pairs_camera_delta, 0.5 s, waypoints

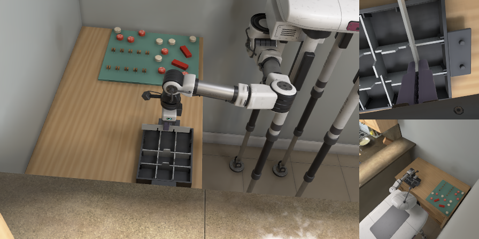R -49 25 1398, -13 65 75, -1 -75 66, 2. Base. Camera 1140, 8 -67 -74

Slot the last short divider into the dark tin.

position x=+8 y=+24 z=+2 rotation rx=-0.7 ry=+2.3 rz=+2.3 grip=-2 | base forward=+0 left=+0 turn_left=+0.0
